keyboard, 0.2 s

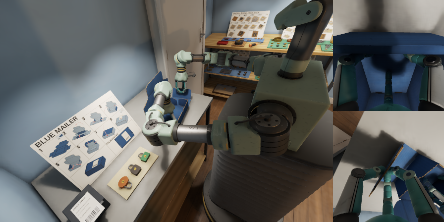R 29 614 913, -7 98 -17, -38 -19 -91, 2, tips 0 -16 144, 5 0 144, -5 0 144. L -72 660 678, 1 100 2, -99 2 -13, 74, tips 0 45 146, 39 -23 146, -39 -22 147. Base. Camera 677, -9 65 76, 99 13 0

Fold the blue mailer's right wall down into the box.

R> a6 r16 s13 i3 l1 z27 thumb 0 5 -3 index -5 -3 -7 middle 5 -3 -7 L> z5
